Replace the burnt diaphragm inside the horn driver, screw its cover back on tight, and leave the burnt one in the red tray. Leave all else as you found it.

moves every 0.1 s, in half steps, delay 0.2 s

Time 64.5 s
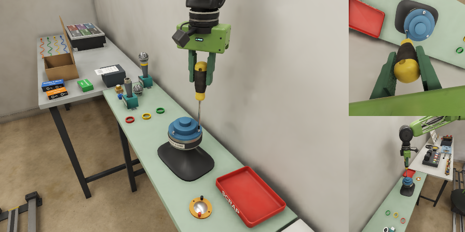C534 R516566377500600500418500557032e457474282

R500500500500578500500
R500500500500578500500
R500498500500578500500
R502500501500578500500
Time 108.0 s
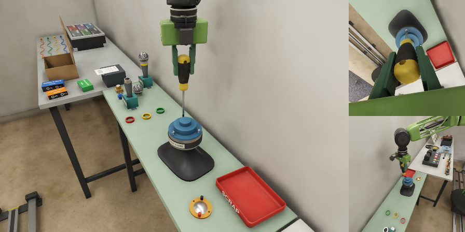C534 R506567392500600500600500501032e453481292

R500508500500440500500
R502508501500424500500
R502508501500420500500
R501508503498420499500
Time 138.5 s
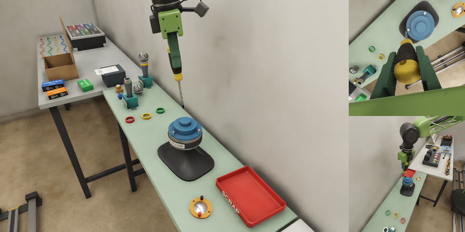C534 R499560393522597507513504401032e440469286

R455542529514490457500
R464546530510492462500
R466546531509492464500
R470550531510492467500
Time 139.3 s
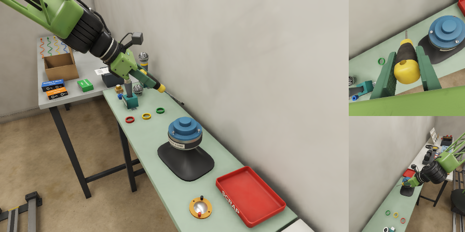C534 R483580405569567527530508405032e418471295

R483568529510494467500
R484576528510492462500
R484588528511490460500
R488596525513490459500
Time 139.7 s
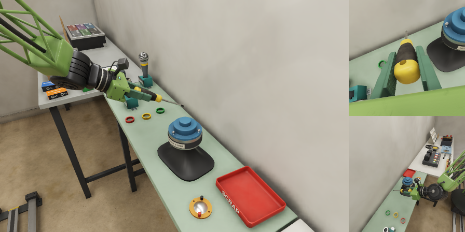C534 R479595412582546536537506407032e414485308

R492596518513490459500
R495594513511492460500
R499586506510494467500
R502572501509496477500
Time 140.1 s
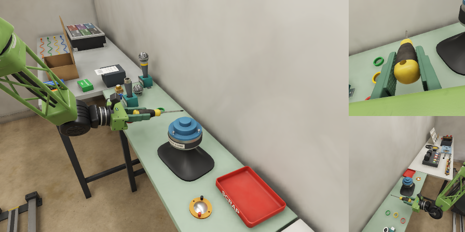C534 R477616416588516544545502411032e412509325

R501546498504498489500
R501528498
R500518500
R502516501
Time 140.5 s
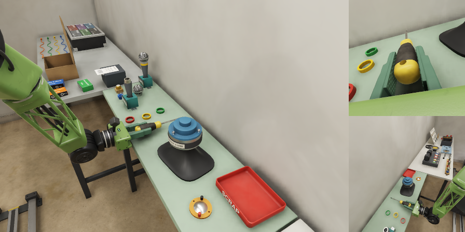C534 R477628416588505547547500412032e413523333

R500510500
R501506498500500500516
hold
hold
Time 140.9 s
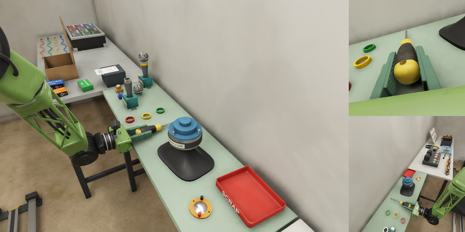C534 R477630416588505547547501412034e413525333

hold
hold
hold
R500480500
R500456500499500502512
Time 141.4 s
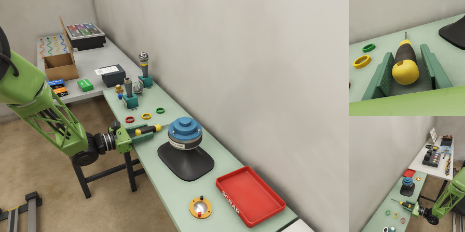C534 R477630416588505547547501412048e414525333

R505426496494500510500
R511410490489500519500
R518402478487500527500
R523412469485500530500
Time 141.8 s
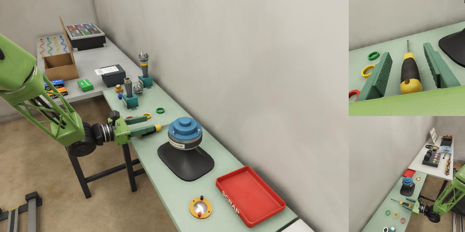C534 R478616415588513546547500412060e414509325

R531416455483500534500
R540420443479500536500
R546430432479500536500
R548446429481500537500
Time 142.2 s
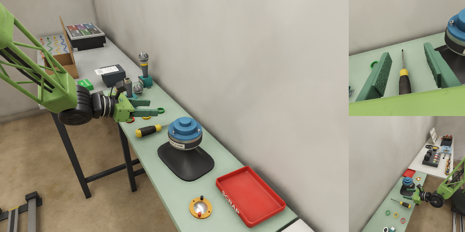C534 R485597405581540543547500412060e419483306

R547460430482500536500
R541474441484500532500
R534486450485500526500
R532490454486500524500
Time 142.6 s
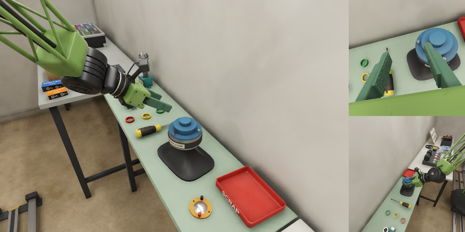C534 R495587390567565536547500412060e427467288

R528490456486500524500
R525496461487500522500
R518504473490500517500
R507502488
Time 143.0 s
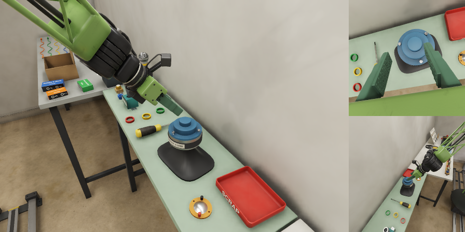C534 R501586381554579529547500412060e433462280

hold
hold
hold
R513512505502500501486
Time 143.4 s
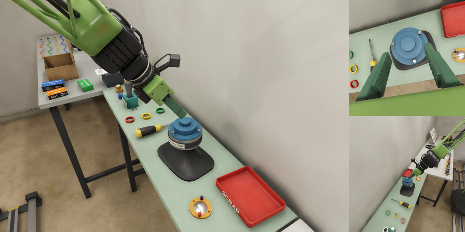C534 R502586380551581527547500412060e435462279

R525524512
R534542517500502500500
R531550518
R522544513500500500500
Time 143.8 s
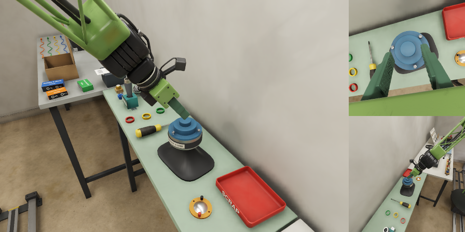C534 R507591382551581527546500411046e438466283

R511528504
R503512499
R500508500
R500504500
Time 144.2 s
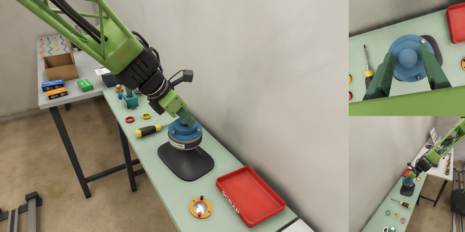C534 R510598383551581527547500411046e441471287

hold
hold
R500500500500500500460
R500500500500500500460
R500500500500500500460
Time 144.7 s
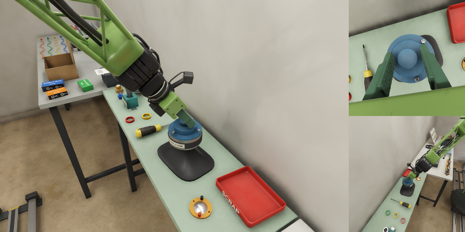C534 R510598383551581527547500411046e441471287

R500500500500500500465
hold
hold
hold
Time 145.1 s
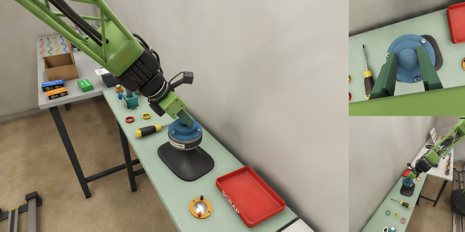C534 R510598383551581527547500411034e441471287

hold
R500496500
R500492500
R500486500
R500486500
hold
R500496500
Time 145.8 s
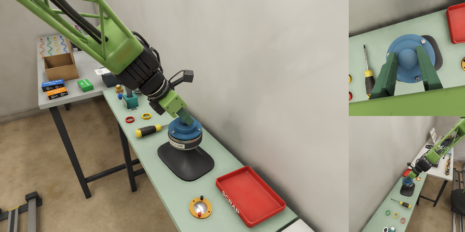C534 R510597384551581527546500411034e441470286

hold
hold
hold
R500484500
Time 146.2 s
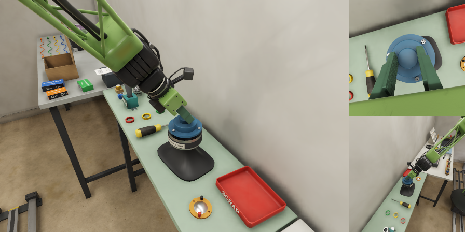C534 R510596384551581527547500411034e441470286

R499462502
R503438511500504500500
R507430527500508500500
R514448555500510500500
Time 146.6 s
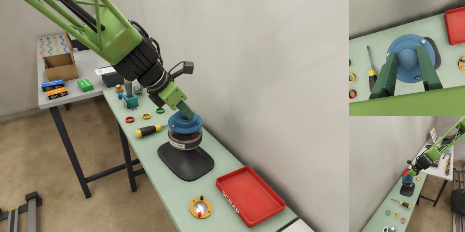C534 R510588385552581527545500411034e440467283

R520478577500512500500
R522518585500512500500
R521542579501510498500
R519562571501508498500
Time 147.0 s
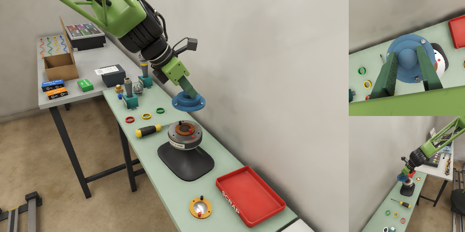C534 R514583399553582521537500407034e441476292

R517576563501506498500
R514582552501506498500
R510586543503506499500
R509590533502506501500
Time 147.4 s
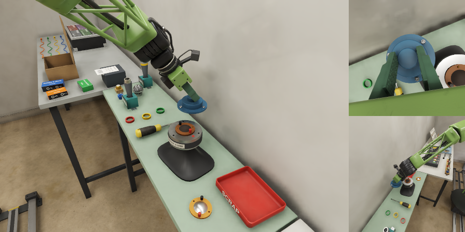C534 R518599413555582518532500405034e444493307

R506594525500506500500
R504588516
R502578508501502498500
R501554503
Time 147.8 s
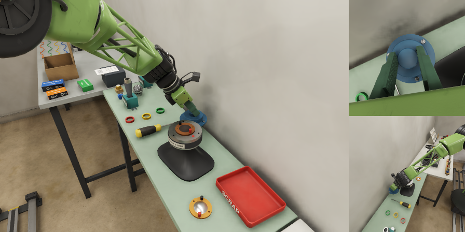C534 R519619419555582516528500404034e447509316

R499534502500502500500
R498512499
R500506500500500500510
R500502500500500500507
